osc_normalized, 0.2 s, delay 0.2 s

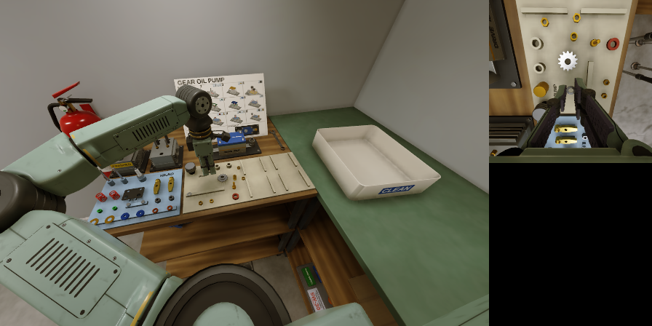R 659 -13 86, -1 0 -100, -100 6 1, 13. Camera 234 -23 511, 68 -20 -70, -28 -96 0

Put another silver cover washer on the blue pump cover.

[0.175, -0.200, 0.075, 0.000, 0.000, 0.000, 0.82]
